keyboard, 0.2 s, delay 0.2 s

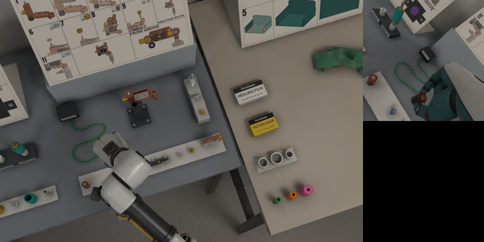R -195 1222 267, 0 100 0, -69 0 72, 5, tips 15 32 124, 16 60 125, 7 44 63, -10 42 56, -22 41 52. Base. Camera 1327, 0 96 29, 100 0 0

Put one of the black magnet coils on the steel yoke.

> d27 r29 w28 e2 x5
